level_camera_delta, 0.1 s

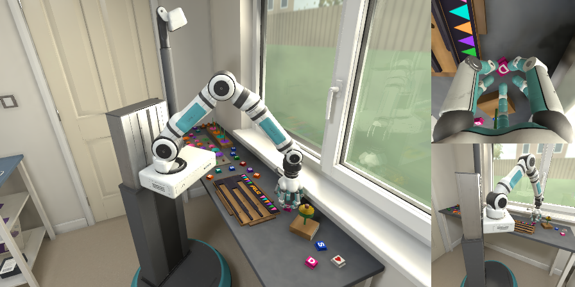R 295 735 895, 0 100 0, 85 1 -52, 39, tips 0 -27 147, 26 -8 147, 16 22 146, -16 22 146, -26 -9 147. Base. Camera 776, -2 42 91, 100 6 0

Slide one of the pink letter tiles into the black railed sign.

R500504501500500500501t500500500i500500500m500499500r501499500l500500500
